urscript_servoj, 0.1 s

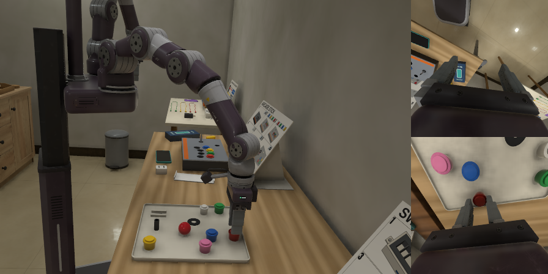R joints 64 71 25 41 0 43 -45, 289 -652 906, 0 0 -100, 33 94 0, 32. L joints 46 6 8 136 0 30 -46, 234 371 1170, 0 0 -100, 0 100 0, 94. Torso joints 882. Base. Camera -138 -1321 1380, 41 87 -28, 91 -41 7
servoj([1.1140, 1.2463, 0.4350, 0.7072, 0.0057, 0.7511, -0.7832]) # right
rq_move(169) # right
servoj([0.8108, 0.0962, 0.1405, 2.3790, -0.0025, 0.5258, -0.8087]) # left
rq_move(0) # left
set_torso([0.882])
set_base([0.000, 0.000, 0.0000])

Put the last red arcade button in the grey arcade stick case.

servoj([1.1121, 1.2677, 0.4313, 0.6956, 0.0057, 0.7445, -0.7814]) # right
set_base([0.000, 0.000, 0.0002])
